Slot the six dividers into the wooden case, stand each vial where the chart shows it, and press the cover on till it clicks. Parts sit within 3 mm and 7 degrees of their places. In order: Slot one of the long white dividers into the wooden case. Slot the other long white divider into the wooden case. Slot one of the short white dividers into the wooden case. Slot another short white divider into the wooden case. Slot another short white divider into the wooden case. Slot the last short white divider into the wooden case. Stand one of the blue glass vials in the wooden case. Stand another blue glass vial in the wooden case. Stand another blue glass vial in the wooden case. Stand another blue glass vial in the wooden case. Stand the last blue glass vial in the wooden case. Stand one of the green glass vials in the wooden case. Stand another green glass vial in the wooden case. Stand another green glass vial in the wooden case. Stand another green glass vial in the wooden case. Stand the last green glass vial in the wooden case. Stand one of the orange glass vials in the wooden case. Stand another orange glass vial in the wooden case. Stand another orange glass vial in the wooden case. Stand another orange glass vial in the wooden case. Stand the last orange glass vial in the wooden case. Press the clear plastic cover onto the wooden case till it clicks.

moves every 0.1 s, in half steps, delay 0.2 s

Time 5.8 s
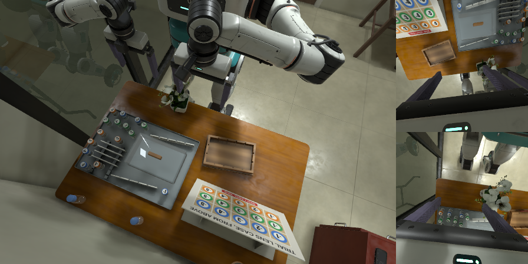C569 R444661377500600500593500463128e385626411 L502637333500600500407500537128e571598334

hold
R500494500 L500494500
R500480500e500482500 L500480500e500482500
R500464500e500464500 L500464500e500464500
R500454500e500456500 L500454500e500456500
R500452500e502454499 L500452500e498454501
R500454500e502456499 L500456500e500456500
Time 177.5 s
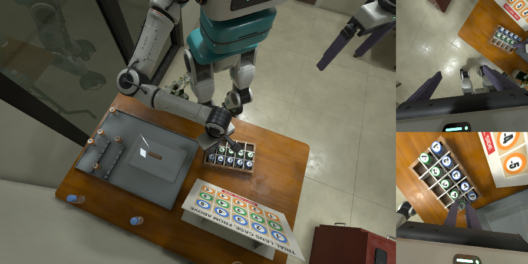C569 R515702312500600500417500444022e448639347 L605622356500600500407500462128e653583405

R500500500500500500514
R500500500500500500510
hold
hold
hold
hold
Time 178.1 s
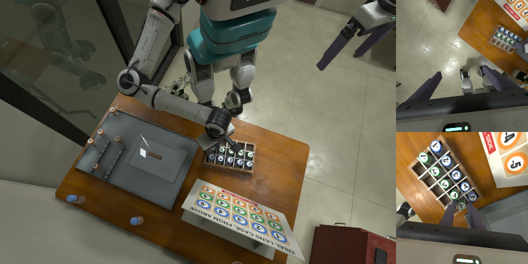C569 R515702312500600500417500444036e448639347 L605622356500600500407500462128e653583405

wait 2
R500478500
R499458496500498500503
R497460475500490500500
R495474456500480500500
R495494456502482499500
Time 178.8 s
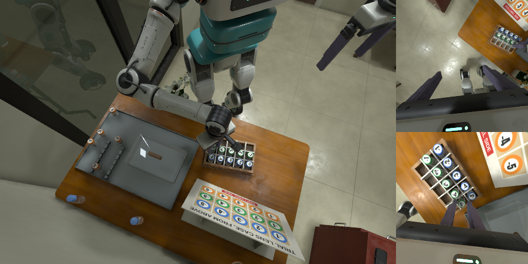C569 R515696311500600500418500443032e449637345 L605622356500600500407500462128e653583405

R496508468500488500495
R498508484
R501504494
hold
hold
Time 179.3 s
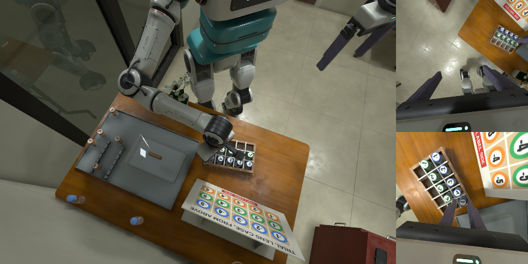C569 R514695302501600500425501433030e451636343 L605622356500600500407500462128e653583405

hold
hold
R498514501
R499526498
R499528498
R500524500500500500500
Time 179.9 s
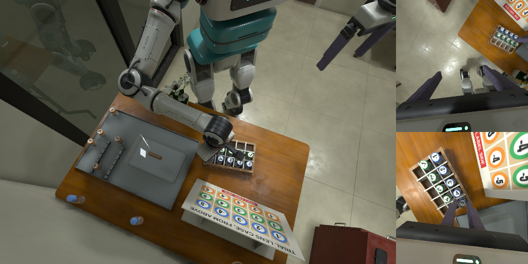C569 R514698302500600500425500434030e451637344 L605622356500600500407500462128e653583405

R500514500
hold
hold
R500500500500500500480
hold
hold
